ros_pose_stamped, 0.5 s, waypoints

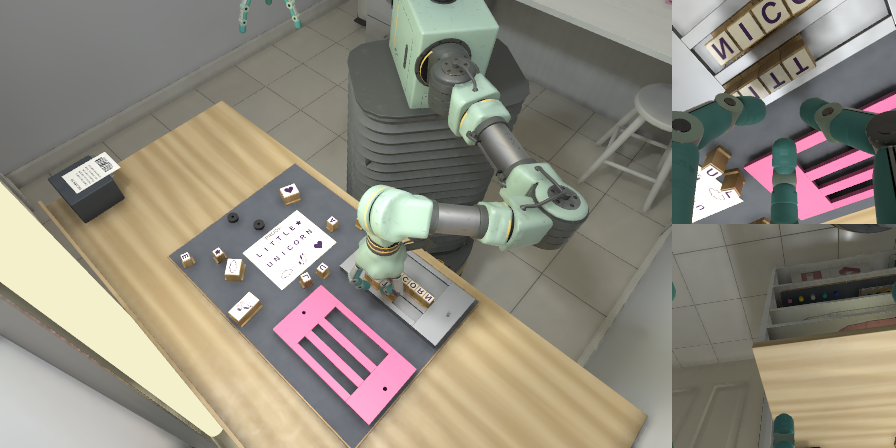R 422 -158 236, 0 0 -100, 0 100 0, 142, tips 0 -82 147, 71 41 147, -71 41 147. L 258 568 85, 1 -1 -100, -58 82 -1, 27, tips 0 21 146, 19 -11 146, -18 -10 147. Base. Camera 383 967 882, -6 -57 -82, -99 13 -1
right_pose: {position: {x: 0.4224, y: -0.1579, z: 0.2364}, orientation: {x: 0.000, y: -1.000, z: 0.001, w: 0.001}}
right_gripper: {position: 0.1421}
right_thumb: {thumb_x: 0.0000, thumb_y: -0.0818, thumb_z: 0.1467}
right_index: {index_x: 0.0707, index_y: 0.0408, index_z: 0.1467}
right_middle: {middle_x: -0.0707, middle_y: 0.0408, middle_z: 0.1467}
left_pose: {position: {x: 0.2577, y: 0.5676, z: 0.0852}, orientation: {x: -0.303, y: 0.953, z: -0.006, w: 0.001}}
left_gripper: {position: 0.0270}
left_thumb: {thumb_x: 0.0000, thumb_y: 0.0209, thumb_z: 0.1464}
left_index: {index_x: 0.0194, index_y: -0.0112, index_z: 0.1465}
left_middle: {middle_x: -0.0185, middle_y: -0.0103, middle_z: 0.1467}
base: {forward: 0.0000, left: 0.0000, turn_left: 0.000}

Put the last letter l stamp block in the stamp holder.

right_pose: {position: {x: 0.4232, y: -0.1578, z: 0.2360}, orientation: {x: 0.000, y: -1.000, z: 0.000, w: 0.001}}
left_pose: {position: {x: 0.3922, y: 0.5162, z: 0.0738}, orientation: {x: -0.197, y: 0.980, z: -0.002, w: -0.001}}
left_gripper: {position: 0.0258}
left_thumb: {thumb_x: 0.0000, thumb_y: 0.0214, thumb_z: 0.1463}
left_index: {index_x: 0.0182, index_y: -0.0105, index_z: 0.1464}
left_middle: {middle_x: -0.0183, middle_y: -0.0103, middle_z: 0.1466}
